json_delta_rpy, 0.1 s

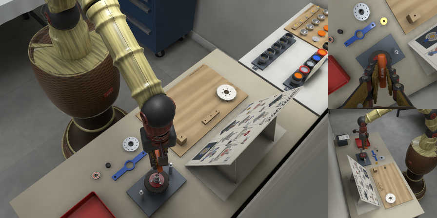R 672 -212 197, 0 -1 -100, 64 77 0, 14. Base. Camera 908 -507 1039, -34 45 -83, 79 61 1

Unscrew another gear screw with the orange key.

{"arm": {"position": {"x": -0.6, "y": -0.6, "z": 3.8}, "rotation": {"roll": -0.1, "pitch": 0.2, "yaw": -2.6}, "grip": 0.00}}
